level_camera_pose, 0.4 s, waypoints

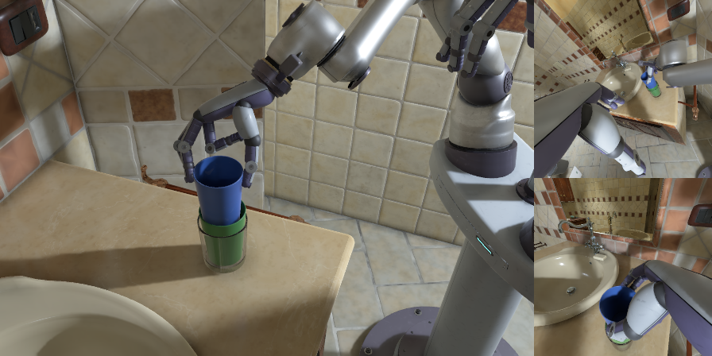R -69 513 605, -8 81 -58, -99 0 14, 65, tips 16 9 137, 26 91 138, 6 90 138, -11 28 71. L 275 294 589, 0 100 0, 92 0 38, 106, tips 17 12 136, 28 -115 137, 5 -116 138, -18 -116 134. Camera 1592, 1 65 76, 100 -1 0
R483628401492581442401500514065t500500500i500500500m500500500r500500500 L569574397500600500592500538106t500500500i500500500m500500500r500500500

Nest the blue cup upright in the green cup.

R483637401492581442401500514050t501511500i500495500m500495499r500500501
